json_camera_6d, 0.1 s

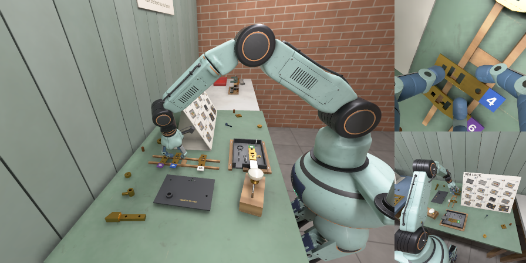R -90 96 804, 13 64 76, -17 77 -62, 40, tips 0 -28 146, 24 14 146, -25 14 147. Base. Camera 524, -6 -87 -49
{"arm": {"position": [-0.090, 0.096, 0.804], "rotation": [0.978, 0.049, -0.205, -0.168, 0.767, -0.619], "gripper": 0.040, "thumb": [0.000, -0.028, 0.146], "index": [0.024, 0.014, 0.146], "middle": [-0.025, 0.014, 0.147]}, "base": [0.000, 0.000, 0.000]}

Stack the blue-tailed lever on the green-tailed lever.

{"arm": {"position": [-0.090, 0.099, 0.806], "rotation": [0.978, 0.048, -0.205, -0.168, 0.768, -0.619], "gripper": 0.040, "thumb": [0.000, -0.028, 0.146], "index": [0.025, 0.014, 0.146], "middle": [-0.025, 0.014, 0.146]}, "base": [0.000, 0.000, 0.000]}
